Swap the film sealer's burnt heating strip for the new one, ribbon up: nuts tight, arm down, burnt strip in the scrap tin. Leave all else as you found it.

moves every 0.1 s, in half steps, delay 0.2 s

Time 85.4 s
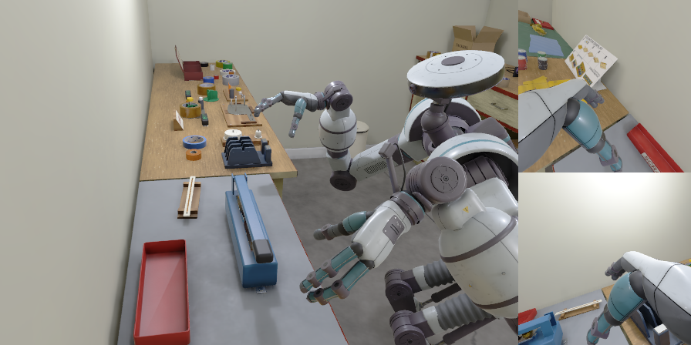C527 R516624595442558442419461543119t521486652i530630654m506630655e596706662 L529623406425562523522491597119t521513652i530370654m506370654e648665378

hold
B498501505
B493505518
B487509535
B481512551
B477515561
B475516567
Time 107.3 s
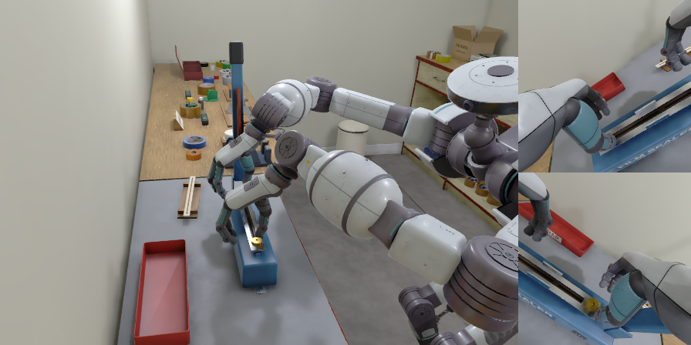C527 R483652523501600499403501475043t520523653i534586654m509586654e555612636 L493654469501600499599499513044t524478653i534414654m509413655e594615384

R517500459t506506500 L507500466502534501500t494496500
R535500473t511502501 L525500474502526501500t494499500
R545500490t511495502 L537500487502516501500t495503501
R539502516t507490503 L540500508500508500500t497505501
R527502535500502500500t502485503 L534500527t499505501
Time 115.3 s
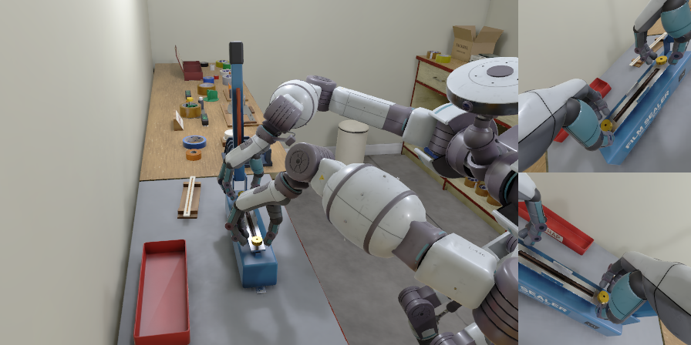C527 R491652521500600500402500480036t521530653i534586654m509586655e556611636 L501654466500600500598500480037t521471653i534414654m509413655e603618375

R454504503 L457502520t500494499
R463502480t503504500 L456502495t499491499
R478500463e483492470 L465502472t497491499
R503498457t504502500 L487500458t495494499
R525498461 L508500455t494498499
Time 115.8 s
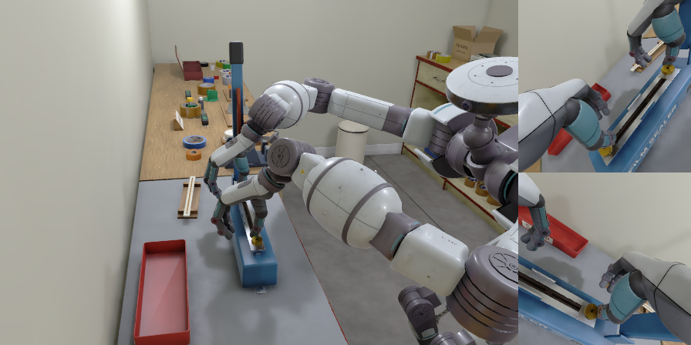C527 R480652522501600500402501480035t519530653i534586654m509586655e554612633 L491654471501600500598499480036t526470653i534414654m509413655e595619382

R540502481t504495501 L528500469t497501499
R543502503t502492502 L538500489t498504500e527498475
R532500526t499491502e517498530 L535498515t501504501e515492487
R514500540t497493501 L527500533t502507502
R489498541t494497500 L506498543t506505502
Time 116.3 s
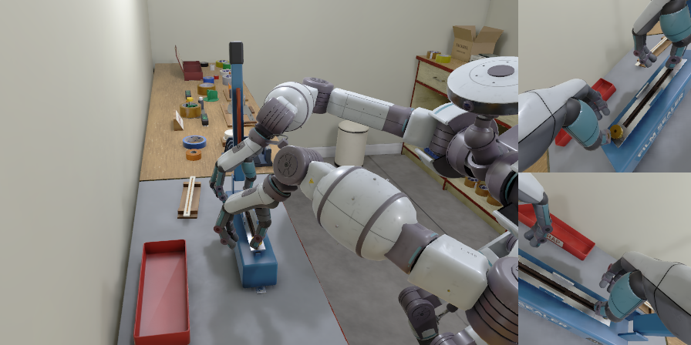C527 R486652515500600500402500480032t526533653i534586654m509586655e552611630 L495654463500600500598500480030t518464652i534414654m509413655e601619377

R471504533t494502499 L486502544t509500501
R458504513t495505499 L463502527t507495500
R460502490500502500500t498507499 L454504503t503493499
R476500471500512500500t500506499 L466502477t500494499
R494498466500524500500e481484462 L482500463t498496499
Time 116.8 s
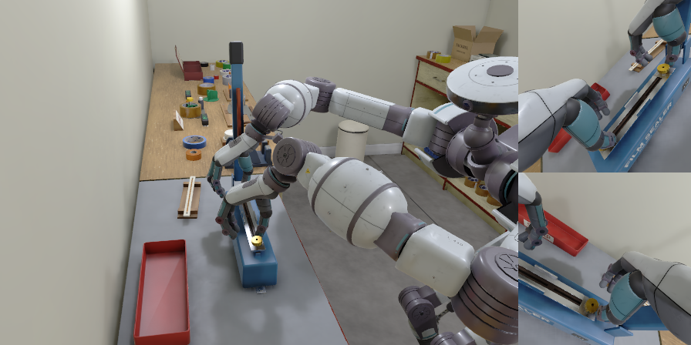C527 R482652524500600500402500480039t519526654i534586654m509586655e555612635 L494654472500600499598500480039t525473654i534414654m509413655e597618381

R516498472502532501500t504502500 L506498461
R530498483501536503500t505497501 L524500467502502501500t497502500
R539502501502536501500t504494502 L536502486502514501500t497504501
R541502515502536501500t500494502m500498500 L541500506499526502500t499504501i500501500m500502500e527506475
R545500522502536501500t496499501i500496500m500494499e501488498 L546496515499532502500t501499501i500505500m500506500e526504477
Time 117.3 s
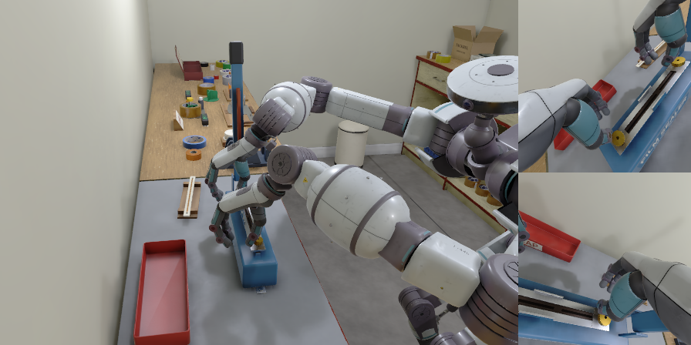C527 R483652517500600499400500505027t524539652i534586654m509586655e550609626 L493654463500600500598500479031t522465652i534414654m509413655e599619379

R545500522500532500500t495503500i500492500m500491499e502486496 L546496515500530500500t503493500i500508500m500509499e522506482
R529496514501520498500t496500500i500490500m500495500 L528496507501520498500t502500500i500510500m500506500e514502489
R511500505503502499500i500496500m500496500 L509502500501502498500i500505500m500505500e504504497
R501502498503464499500t499500500i500501500m500501500 L498504499501464498500t500501500i500499500m501500500e487526509
R500502500501430498500t500506499i499498499m500499499 L500504500499430497500t501494499i500500499m500501499e473538520
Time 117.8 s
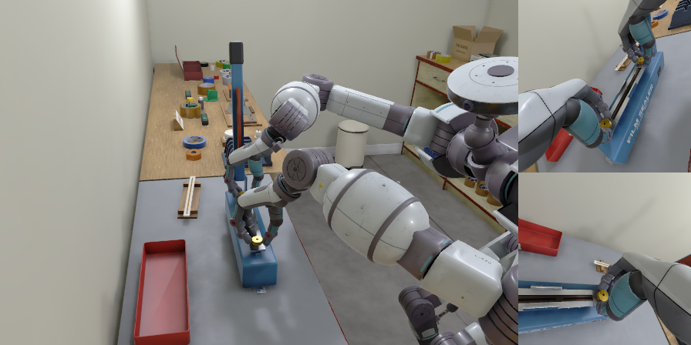C527 R492652521500600499404500529023t522535653i534579655m509578654e550607625 L503653466500600500590500457022t521465653i534423655m509421655e605620374

R500500504498412499500t501512497i499496498m500496498 L503500504499412497500t501487498i499504499m500503498
R500496504496410500500t502516496i499493498m500493498 L502496505498410499500t501484496i499508498m499506497
R501496503497440501500 L499494502497440501500
R500490500497476501500i499493499m500493498e513500519 L498492499497476501500t501488497i499509498m500507498
R501486498t500511497i499492498 L499486497
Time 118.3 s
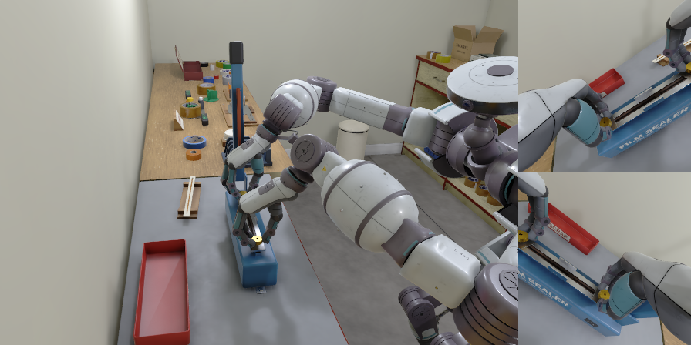C527 R492652521500600501406500466015t522542652i534578654m509577654e556612637 L503653466500600501598500520015t521459652i534423654m508424653e598624379

R501480498i499492498m499493498 L501480498t502490497i498507498m500505499
R500478500 L502478501t502492498i499505498m500503499
R500476500 L499476502
R500482500 L500484500t501492498
hold
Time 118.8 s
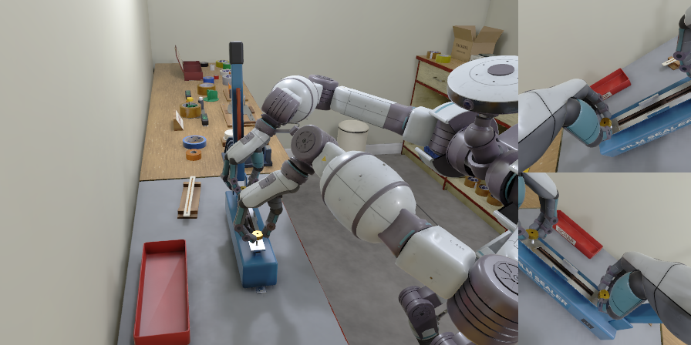C527 R492647521500600500408500461014t522541652i534576654m508575654e558611639 L503649466500600500597500525015t522460652i534424654m509425654e596622381

hold
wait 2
L500498500
hold
R500502500 L498500499
hold
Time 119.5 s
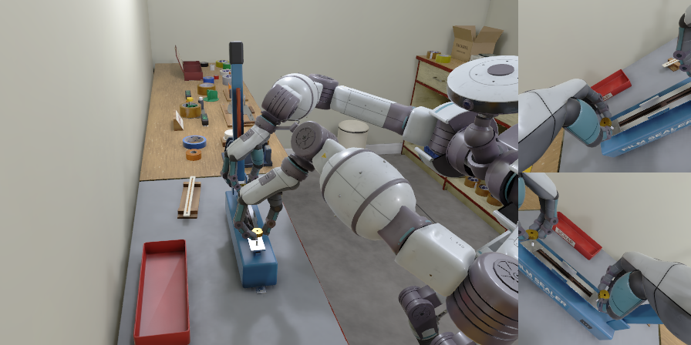C527 R492646521500600500408500461014t522541652i534576654m508575654e558610639 L503648466500600500597500525015t522460652i534424654m509425654e596621381

hold
hold
R536498508500510500500 L499498471500512500500
R572498517500518500500e518488526 L495498440500526500500
R588498520500520500500e524488529 L496498425502532501500t501491498e557512450
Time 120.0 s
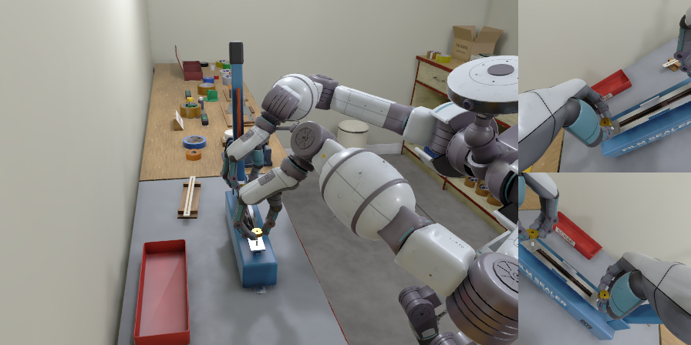C527 R492646521500600500408500461014t522541652i534576654m508575654e558610639 L502648466500600500597500525015t522460652i534424654m509425654e596621381

R585500525500520500500e524494529 L498498426502534501500t501489497i498506498m500504498
R570510544501516498500e532500540 L494498429501534503500t502487496i498507498m500505498
R551520564501512498500e543510554 L492506432502532501500
R532530577e552520563 L494526439500528500500
R517538575e556528560 L496550452500522500500i499508497
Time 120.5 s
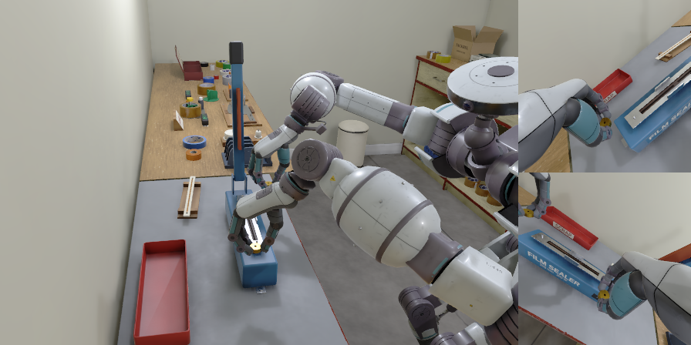C527 R512647528499600499403499477014t522541652i534576654m508575654e564609648 L501648448500600500600500497015t522460652i534424654m509425653e609624371

R508558557e543532545 L500572473500512500500
R502576537t499512497m500494497e531530533 L500582491
R499586517 L499586502t501490497i498507498m500504498
R500584504 L499580502t501492498i498505499m500503499
R502562501 L502560501
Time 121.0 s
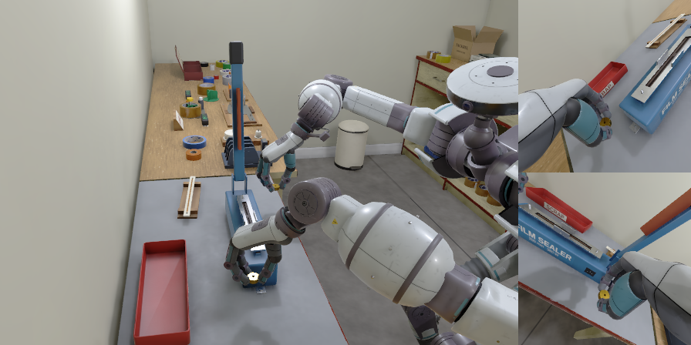C527 R517660544500600500402500480014t522541652i534576654m508575654e576616662 L501662438500600500598499480014t522459652i534424654m509425654e617631366

R500532500t500509497i499495499m500495498 L500534500t501494499i499504499m500502500
R500514500t500503499i500498499m500498499 L502514501t500498499i500502499m500501499
R500508500t500499500i500501500m500501500 L502508501t500500499i500500499m500500499
R500504500 Lt500501500m500499500
Ri500501500m500501500 L498502499i500499500m500499500
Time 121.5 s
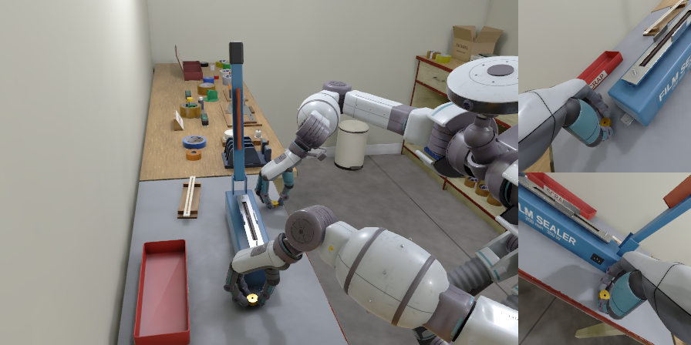C527 R517674545500600500402500480015t521540653i534576654m508575654e577622662 L501675439500600500598500480016t522460653i534423655m509424654e619637365

Rt500499500i500501500m500501500 Lt500501500i500499500m500499500
Rt500497500i500503500m500503500 L500498500t500502500i500497500m500497500
R500494500t500492500i500508500m500508500 L500492500t500507500i500492500m500491500
R502486501t501492500i500508500m500508500 L500482500t500503500i500497500m500496500
R504478502i499505500m501505500 L500448500t500504501i500497501m500496501
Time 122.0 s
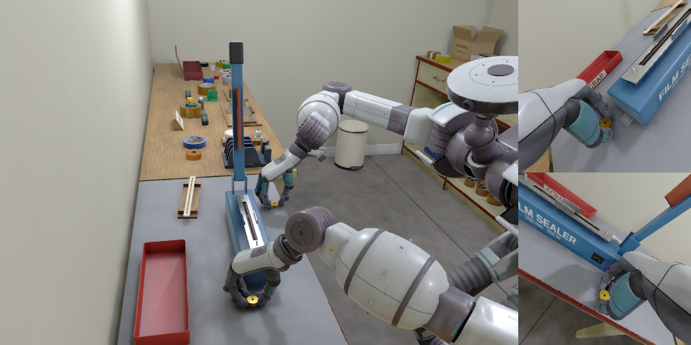C527 R517674545500600500402500480020t521538653i534579654m508578654e577622663 L501676439500600500598500480020t522463653i534421654m509422654e619637365

R508472502 L501410498t500506501i500495501m500495501e490462502
R510468503e502482501 L500390500t500510500i500491500m500491500e487452505
R510470503e502480501 L498394508500498500500i500492500m500492500e482454509
R504480500 L497416539500490500500t500505500
L495440571500482500500
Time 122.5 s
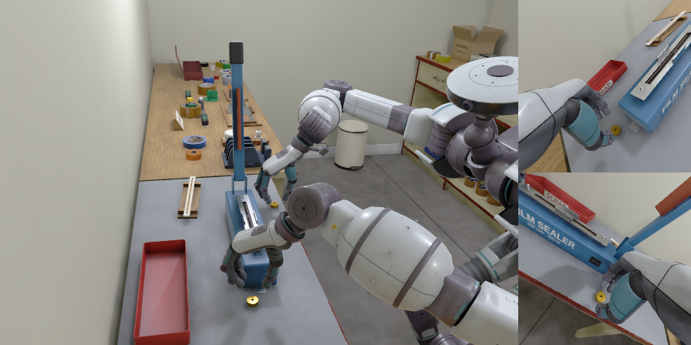C527 R518669545500600500402500480035t522530653i533586654m509586654e577620663 L501659438500600500598500480040t521472653i534411655m509412654e617630366

L492470596499476497500
L491488607498474499500e430478553
L492498609498472499500e430474559
L493498607500472500500
L492500609500476500500
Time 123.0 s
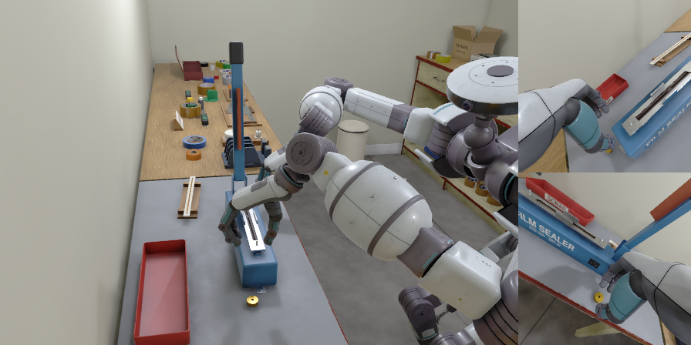C527 R518666545500600500402500480035t522530653i533586654m509586654e578619663 L499645457500600500600500497050t521477653i534407655m509407654e603622375

L490504608500482500500e430486577
L488504609500488500500e437482576
L489506601498494499500
L494506564
hold
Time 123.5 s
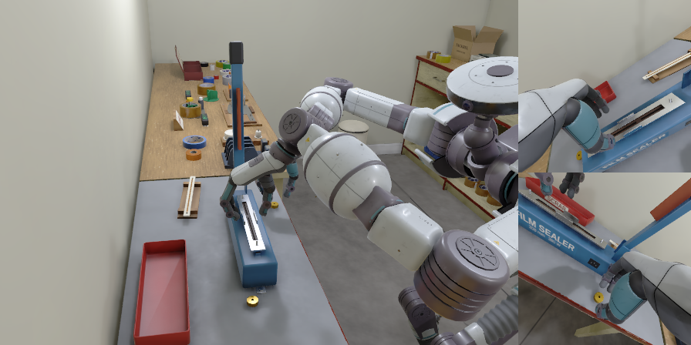C527 R518666545500600500402500480035t522530653i533586654m509586654e578619663 L496645486500600501598500517050t521477653i534407655m509407654e584618395

L500500496502500501500
hold
L500504500
L502520501
L505538498
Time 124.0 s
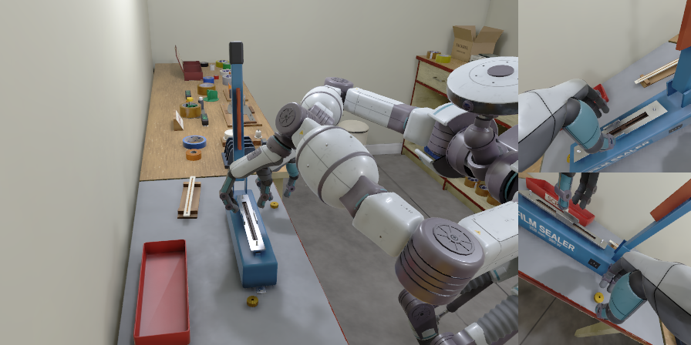C527 R519666545500600500402500480035t522530653i533586654m509586654e578619663 L496646494500600500598500518050t521477653i534407655m509407654e579617401

R500500500 L504542495
L499534497t500496500i500502500m500501500
L500522500t500493500i500506500m500505500
L501514503t500490500i500509500m500508500
Lt500495500i500506500m500510500
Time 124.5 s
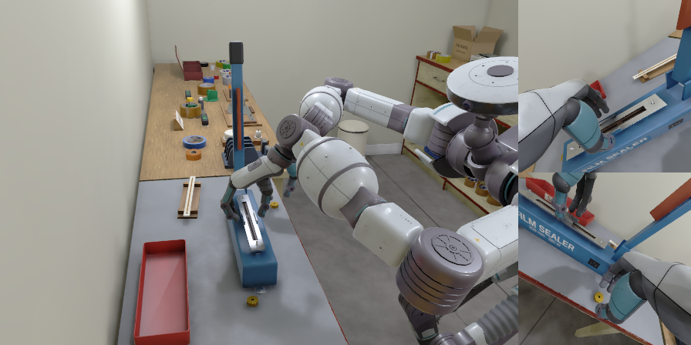C527 R519666545500600500402500480035t522530653i533586654m509586654e578619663 L496653493500600500598500518049t521477653i534407655m509407654e580622399

Lt500502500i500506500m500505500
Li500505500m500504500
Lt501492498i499503499m500502499
L500498500t501483497i499504499m500504498
L500494500t502479495i499506498m499506497
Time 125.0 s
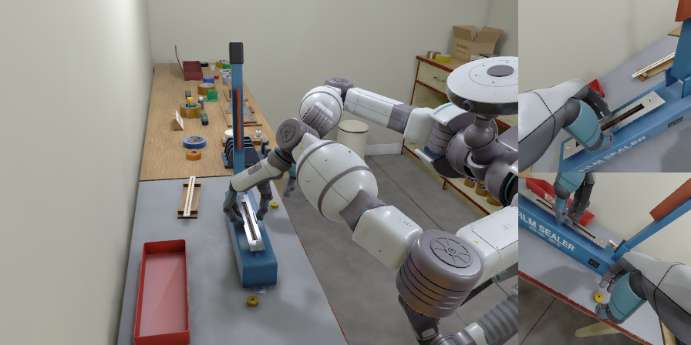C527 R519666545500600500402500480035t522530653i533586654m509586654e578619663 L496655494500600500598500518035t521472654i534417655m509417655e580623399

L500486500t501482496
L498480499t501482496i499509498m499508498e499484502
L498476499e499482502
L500472500e498484504
L500470500m500508497e502480501
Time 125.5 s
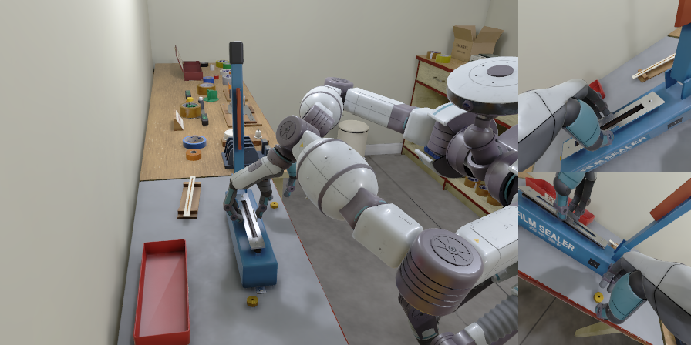C527 R519666545500600500402500480035t522530653i533586654m509586654e578619663 L496653494500600500598500518031t521469653i534418655m508418654e580622399

L500472500e502480501
L501482498e499492502
hold
hold
hold
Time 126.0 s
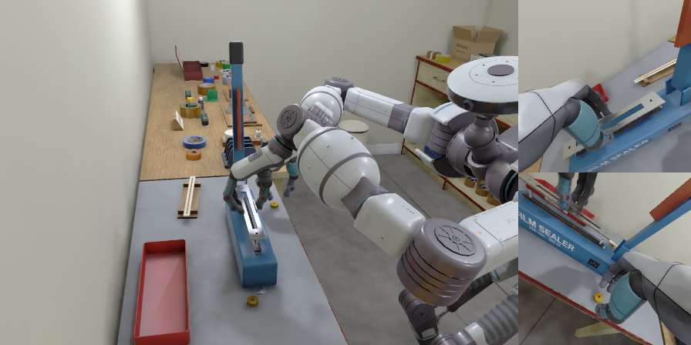C527 R519666545500600500402500480035t522530653i533586654m509586654e578619663 L496647494500600500598500518031t521469653i534418655m509418654e580618400

L537496502498500514500
L572494501494500531500
L589496500494500537500e535502455
L587498495493500534500e534500456
L577502477493500528500e539502455
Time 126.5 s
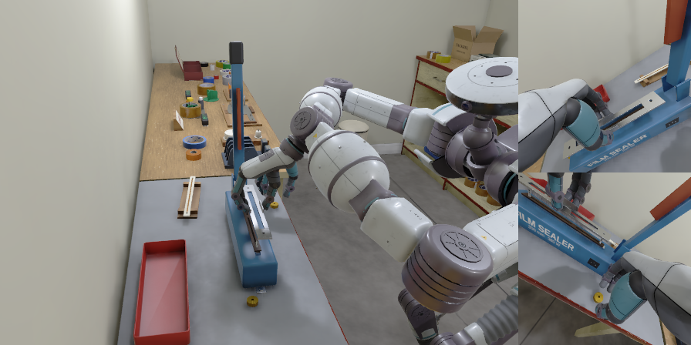C527 R518666546500600500402500480035t522530653i533586654m509586654e578619663 L503646494489599498598511518031t521469653i534418655m509418654e583618396

L564504455495500520500e550506446
L544508430497500512500e564508435
L527510415e573514431
L518508411500500500500e578512433
L515506412e582514435
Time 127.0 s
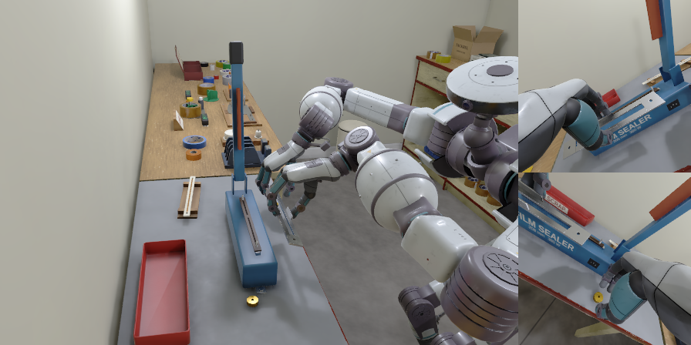C527 R518666546500600499402500480035t522530653i533586654m509586654e578618663 L521646485466594494592535516031t521469653i534418655m509418654e596620382

L517508413e584514440
L517508413500500500500e589510443
L515508412501502503500e597510446
L515510412501508503500e607514447
L513516413500518504500e622514449
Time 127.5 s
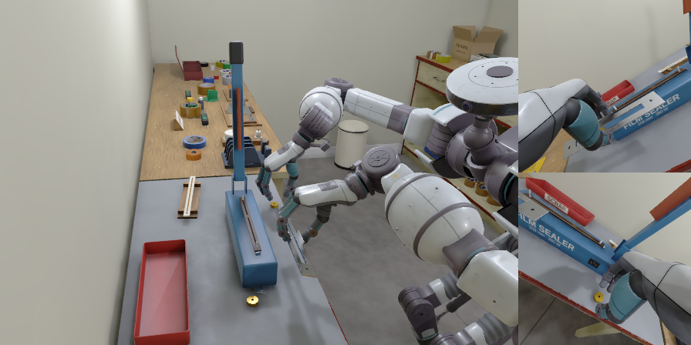C527 R519666545500600499402500480035t522530653i533586654m509586654e578619663 L525648464465594494592535516031t521469653i534418655m509418654e619623365

L510518414499526506500e633514453
L509520416500532509500e639514460
L508518424502532510500e624510473
L505512453501520507500e578502484
L501504483e526500497
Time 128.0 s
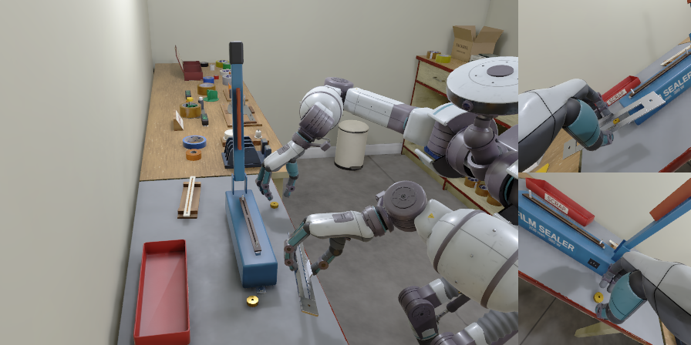C527 R519666545500600499402500480035t522530653i533586654m509586654e578619663 L529653439461592500592539499031t521469653i534418655m509418654e651627352

hold
hold
hold
R501492498t500501500m500499500
R497460496i500501500m499500500
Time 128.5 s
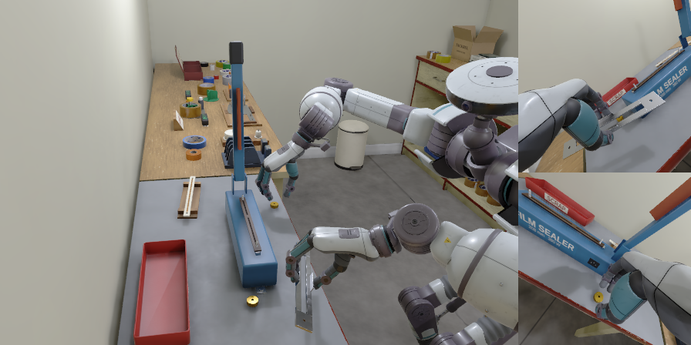C527 R518666546500600500402500480035t522530653i533586654m509586654e578619663 L529655433458591504590542491031t521469653i534418655m509418654e661628350

R491426491t500506500i500498500m500498500
R488416470t500501500m500499500e471460468
R486426447t500503500i500499500m500498500e455458450
R483446425t500498500i500499500m500500501e442462435
R479466415e438470426
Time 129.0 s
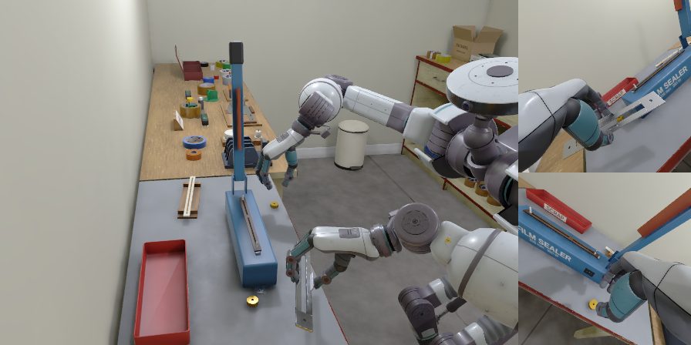C527 R517654543500600499402500480030t522534653i533585654m509584654e575614660 L529654434458591504590542491031t521469653i534418655m509418654e661627350

R472480411e438472417 L498500499
R464484414
R456490415
R451498417
R448504418
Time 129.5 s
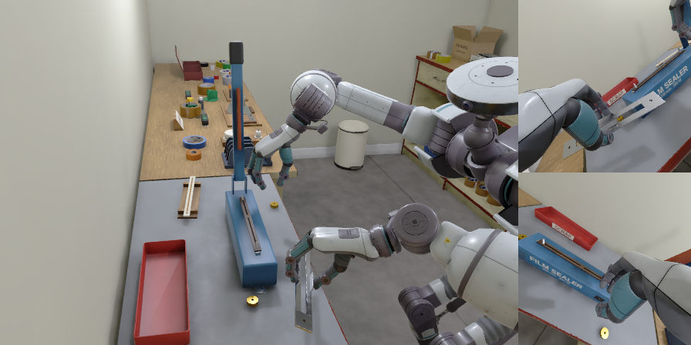C527 R511644521500600500402500480032t521532653i533584654m509584655e559606640 L529655433458591504590542491031t521469653i534418655m509418654e661627350

R450508419e460492417
R452512419e465494421
R457512424e469498425
R471510453e482502454
Re495504487
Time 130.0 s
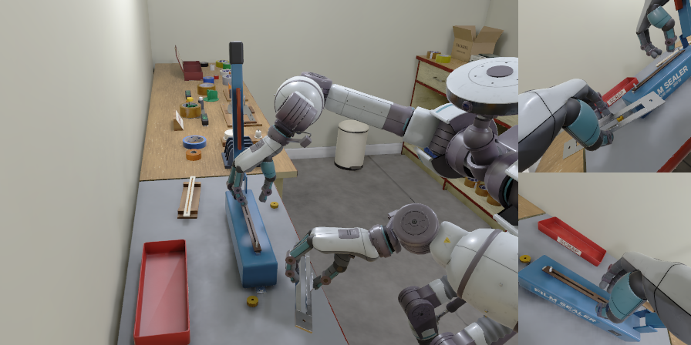C527 R499645500501600500402501480032t521532653i533584654m509584655e547604617 L529655433458591504590542491031t521469653i534418655m509418654e661628350

hold
R503498504499500502500
hold
hold
R498500499
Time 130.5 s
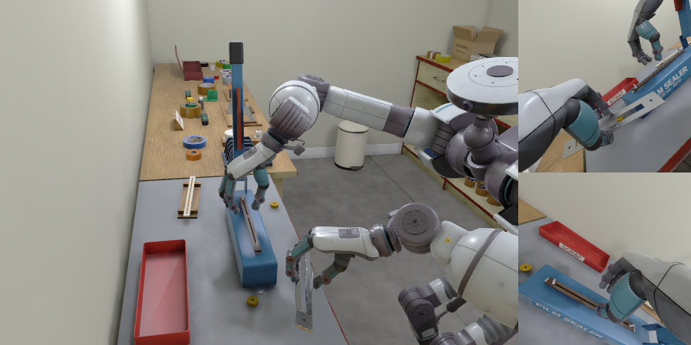C527 R495646492500600500402500480032t521532653i533584654m509584655e545604611 L529654434458591504590542491031t521469653i534418655m509418654e661627350

R498500499 L500502500
hold
hold
hold
R506516501499500502500t500502500i500498500m500498499
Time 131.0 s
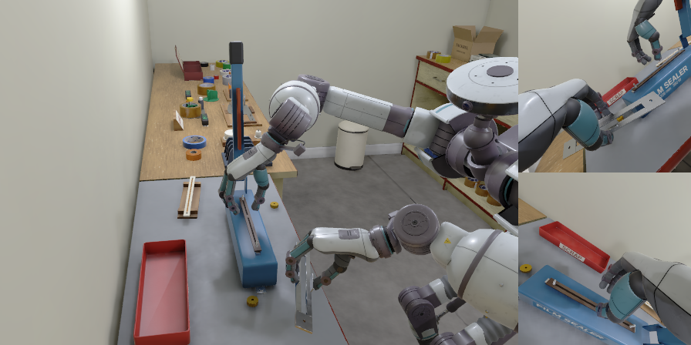C527 R494646492500600500402500480032t521532653i533584654m509584655e545605611 L529655433458591504590542491031t521469653i534418655m509418654e661628350

R512534503500500504500i501500500m500497499
R513542504500500504500t500500501m500498500
R513538502498500504500t500500501i500501500
R508532502499500502500t500504499i499498500m500498499
R502524501t500501500m500501500
R500514500i500499500m500501500e500500500
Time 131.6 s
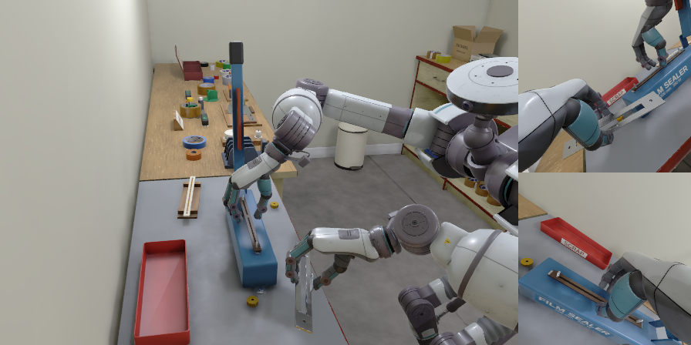C527 R497653492497600499402497480030t522533653i534584654m509582655e545609613 L529655433458591504590542491031t521469653i534418655m509418654e661628350

R500508500
hold
hold
Rt500500501m500498500
Rt500503500i500496500m500495500
